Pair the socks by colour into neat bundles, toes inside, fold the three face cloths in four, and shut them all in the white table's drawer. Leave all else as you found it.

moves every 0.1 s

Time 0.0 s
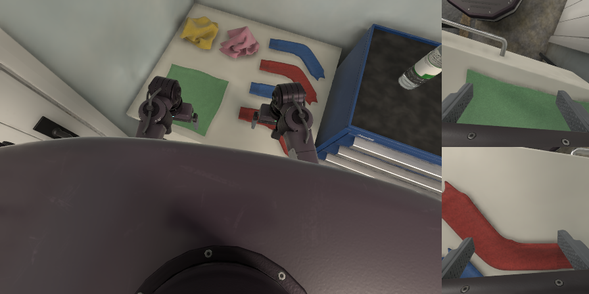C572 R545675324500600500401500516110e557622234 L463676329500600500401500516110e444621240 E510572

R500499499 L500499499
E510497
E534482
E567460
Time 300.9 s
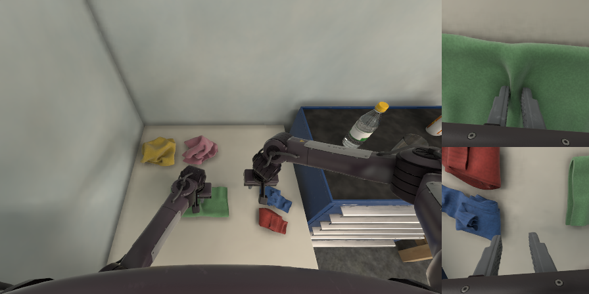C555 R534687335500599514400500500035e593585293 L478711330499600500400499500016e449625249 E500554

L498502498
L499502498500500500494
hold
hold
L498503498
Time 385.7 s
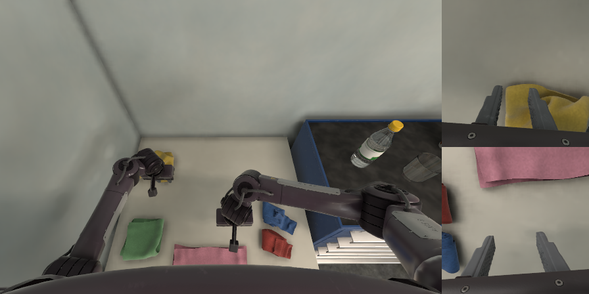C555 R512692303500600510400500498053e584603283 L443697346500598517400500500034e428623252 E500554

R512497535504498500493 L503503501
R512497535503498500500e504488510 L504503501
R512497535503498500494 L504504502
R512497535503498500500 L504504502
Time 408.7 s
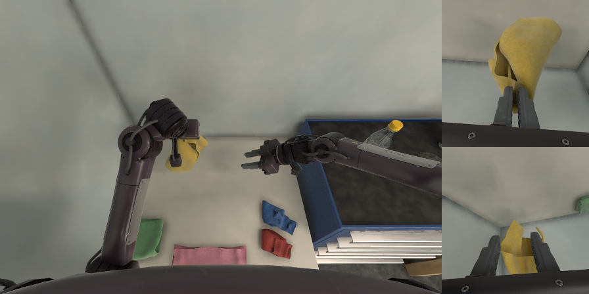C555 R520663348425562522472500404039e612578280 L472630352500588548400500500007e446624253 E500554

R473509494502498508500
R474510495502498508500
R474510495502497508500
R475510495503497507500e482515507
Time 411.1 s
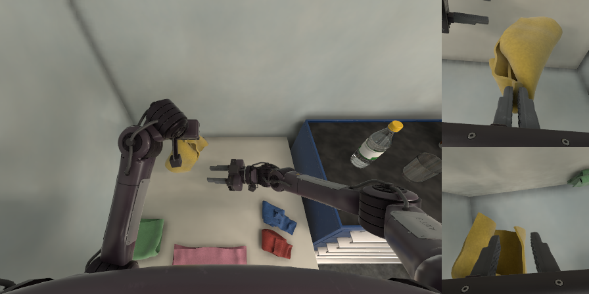C555 R489679344405527516483500401039e584603283 L472630352500588548400500500007e446624253 E500554

hold
hold
hold
hold
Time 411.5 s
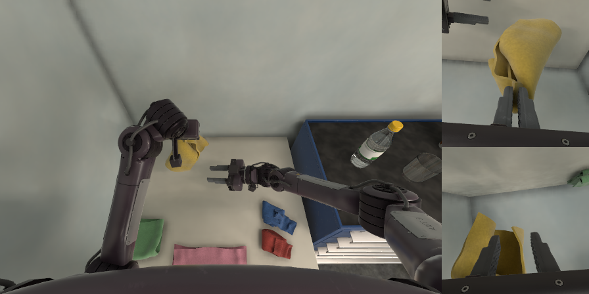C555 R489679344405527516483500401039e584603283 L472630352500588548400500500007e446624253 E500554

hold
hold
hold
hold
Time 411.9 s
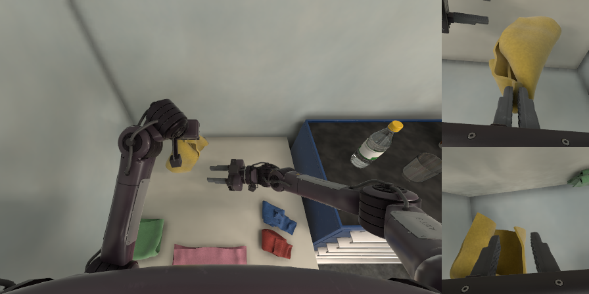C555 R489679344405527516483500401039e584603283 L472630352500588548400500500007e446624253 E500554

hold
hold
hold
hold
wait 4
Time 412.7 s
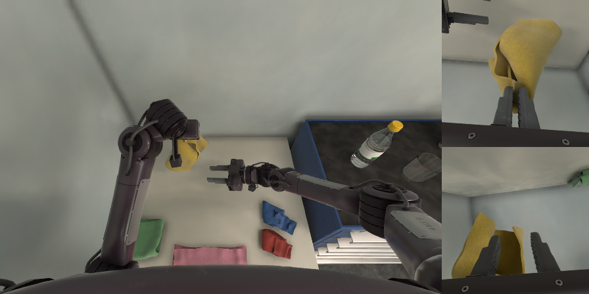C555 R489679344405527516483500401039e584603283 L472630352500588548400500500007e446624253 E500554

R493499500500500502500
R486499500
R482499500501500502500
R483498500501500503500
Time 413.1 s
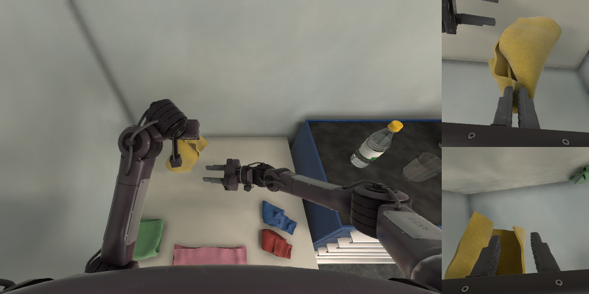C555 R484679345404524516483500401039e579605284 L472630352500588548400500500007e446624253 E500554

R484498500500500503500
R484499501500500502500
R483499501501500502500
R484499501
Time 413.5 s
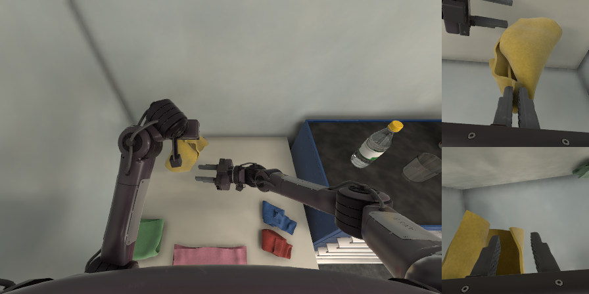C555 R477679346403520516484499401039e572607284 L472630352500588548400500500007e446624253 E500554

R484499501
R484499501
R484500501
R484500501
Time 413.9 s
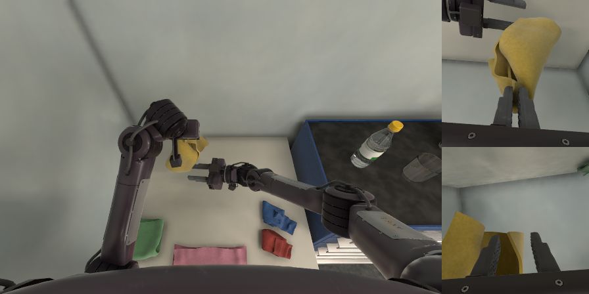C555 R470679346403519516484500401039e566608285 L472630352500588548400500500007e446624253 E500554

R485500501
R486500501
R492499501
hold
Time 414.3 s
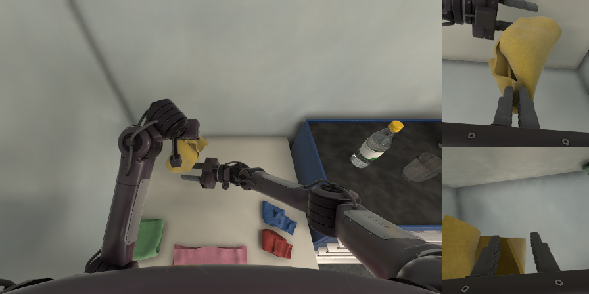C555 R464679347403520516484500401039e559608285 L472630352500588548400500500007e446624253 E500554

R500499498
hold
hold
hold
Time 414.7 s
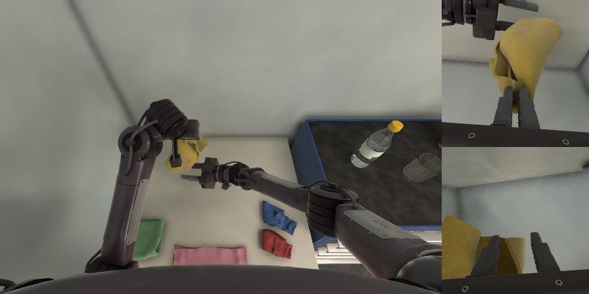C555 R464680347403520516483500401039e559608285 L472630352500588548400500500007e446624253 E500554

R501498499
R502498499
hold
hold
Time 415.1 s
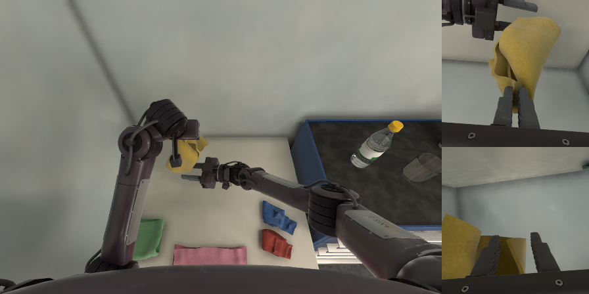C555 R464679347403520516483500401039e560608285 L472630352500588548400500500007e446624253 E500554

hold
hold
hold
hold
hold
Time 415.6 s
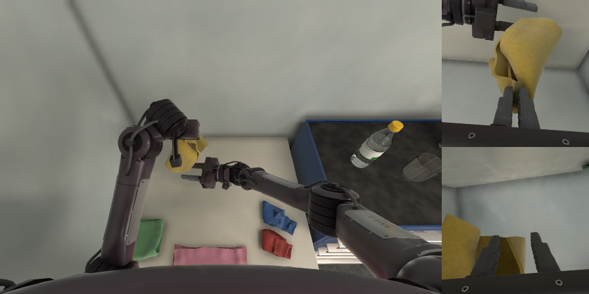C555 R464679347403520516483500401039e560608285 L472630352500588548400500500007e446624253 E500554

R501499498500500500460
hold
hold
hold
hold
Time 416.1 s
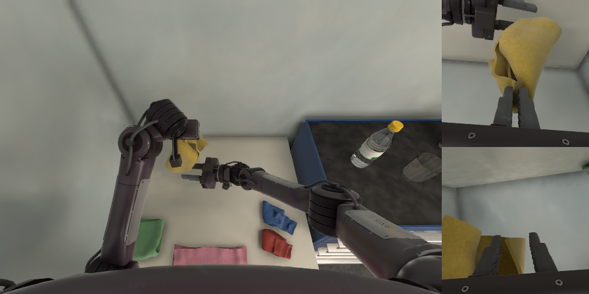C555 R464679347403520516483500401028e560608285 L472630352500588548400500500007e446624253 E500554

hold
hold
hold
hold
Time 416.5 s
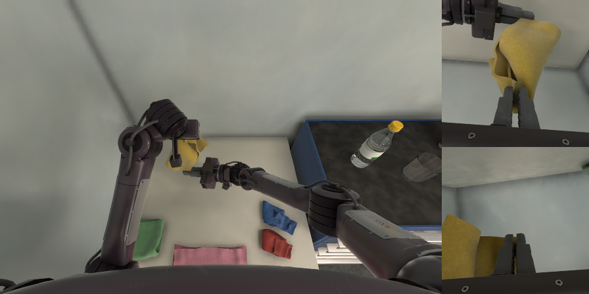C555 R464679347403520516483500401003e560608285 L472630352500588548400500500007e446624253 E500554

hold
hold
hold
hold
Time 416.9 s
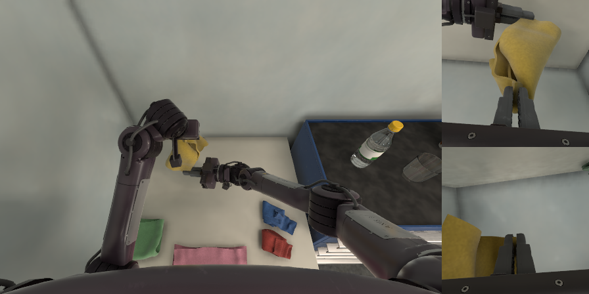C555 R464679347403520516483499401003e560608285 L472630352500588548400500500007e446624253 E500554

hold
hold
hold
R513496496499500495500 L498502499
R526494493498500490500 L496504499499500500500
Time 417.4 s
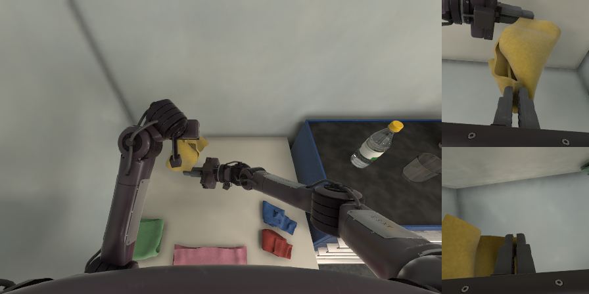C555 R467679347404523516483499401003e565607286 L472631352500588548400500500007e446624253 E500554

R532492492498500487500 L497505498
R529491492498500487500e540479508 L497505498
R527490494499499487500 L495506499499500500500
R526488496500499487500 L494506499
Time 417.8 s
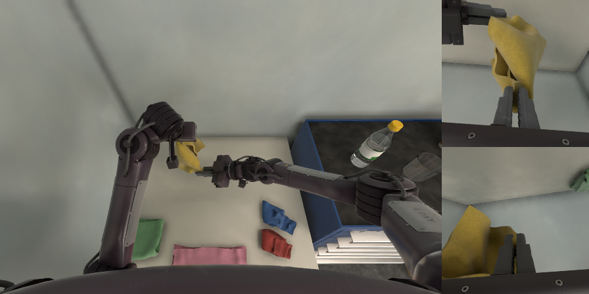C555 R479675344410542516483500401003e583598288 L469633352500589546400500500007e445625252 E500554

R526487496500500486500 L494506499499500500500
R525486496501500486500 L494507498
R524484497501499486500 L495507498499500500500
R524484498500500486500 L496507499
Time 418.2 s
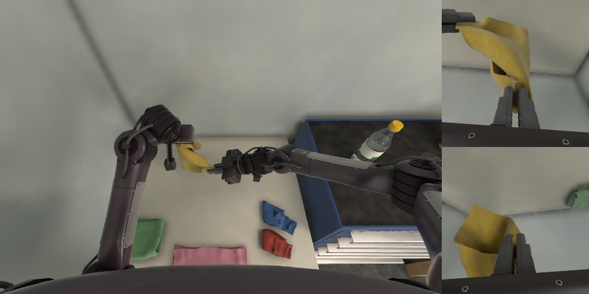C555 R491669343421559516484505401003e595588289 L467637352500589545400500500007e445625250 E500554

R521484498500500486500 L496507499499500500500
R518484498501500487500 L495507499
R515484499501500487500 L495507499499500500500
R512485499501500486500e499480510 L496506498
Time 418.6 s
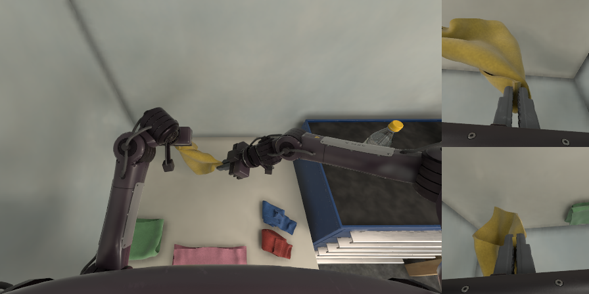C555 R499662343435574517484509402003e600579291 L465640352500590543400500500007e444625250 E500554

R511486500501500486500e496480512 L497506498499500500500
R510486500501501486500 L496506499
R510486499501501486500 L496505499499500500500
R510485500502501486500 L496505499499500500500
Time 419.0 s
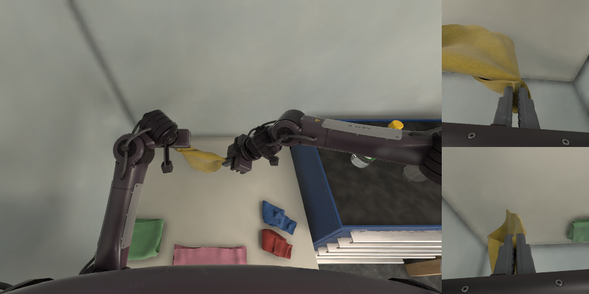C555 R504656343452586519486514402003e599571295 L464643352500591542400500500007e444625249 E500554

R509485500502501486500 L497505499499500500500
R508485500502501486500 L497505498499500500500
R508485500502501486500 L497505498499500500500
R507485500501501486500 L497505499499500500500
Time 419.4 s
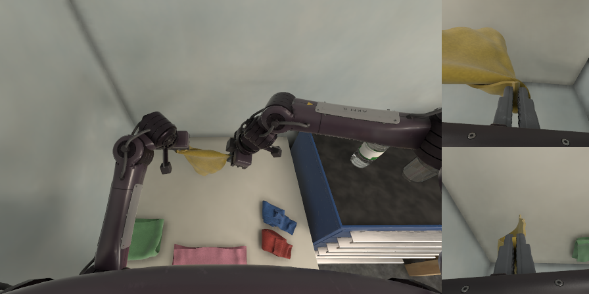C555 R508650344471593522488520403003e594565300 L463646351500592540400500500007e443625249 E500554

R505485500501501486500 L497505499499500500500
R504487500501501487500 L498504499499500501500
R503492500501500492500 L499502499
R501496499501500497500 L499500499500500500500
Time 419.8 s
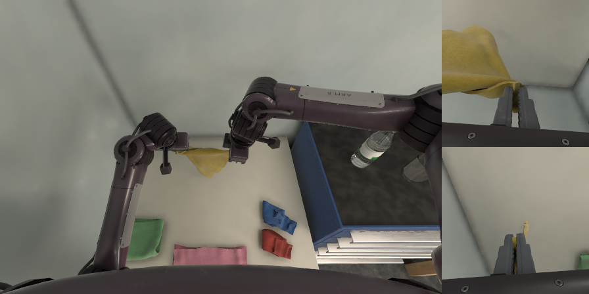C555 R511645344488596524490523403003e587560304 L463648352499592539400499500007e443625249 E500554

R501499498
hold
hold
R500499499
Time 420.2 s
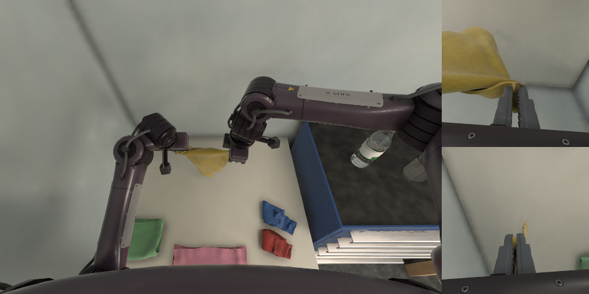C555 R510645344489596524490523403003e586560305 L462648352500592539400500500007e443625249 E500554

hold
hold
hold
hold
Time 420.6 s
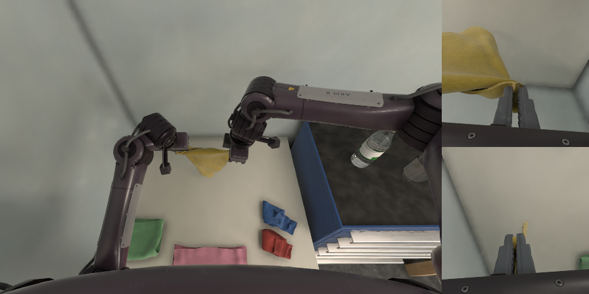C555 R511645344488596524490523403003e586560305 L462648352500592539400500500007e443625249 E500554

hold
hold
R491502511501494498500 L491501498499494498500
R482504523502488497500 L483504497498488496500
R480506526503486497500e474497509 L481507496498487495500
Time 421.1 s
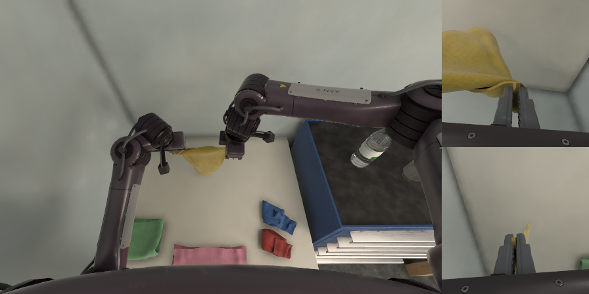C555 R506646350489596524500524403003e580560307 L459648351499593537400503491007e444625248 E500554

R482507522503486497500 L484508494498487495500
R487508516503486496500 L489509492498486495500
R492509509503486497500 L494509491498486495500
R497510503502488497500 L498510489498488496500
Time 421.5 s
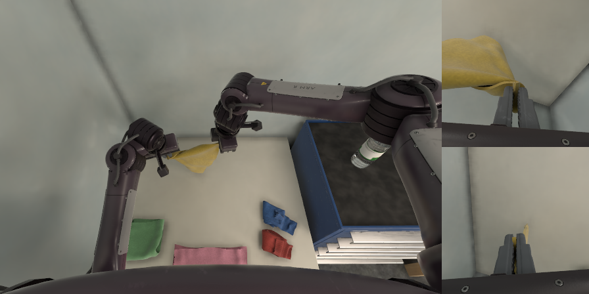C555 R501650357488596525521527406003e573560309 L454653348500594534405510471007e445626244 E500554

R501513498500489497500 L501512486497489497500
R501515495499490497500 L504515482496491497500
R502517493498491497500 L506518478495491497500
R503518490498491497500 L507518475495491498500
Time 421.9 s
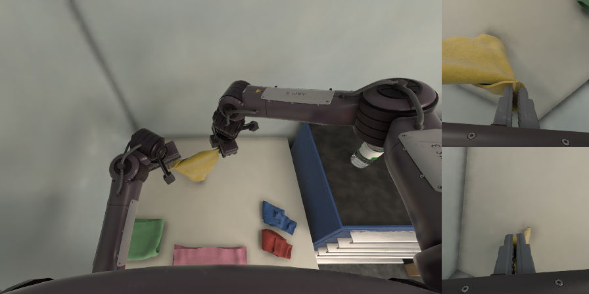C555 R501657356489597522537525410003e569562309 L455660341500596528411513456006e444626239 E500554

R504519489498492497500 L508518475495492498500
R504518488499494497500 L509518476495494498500
R504517488499495498500 L509518477495495499500
R506518486498495498500 L509518479495496500500
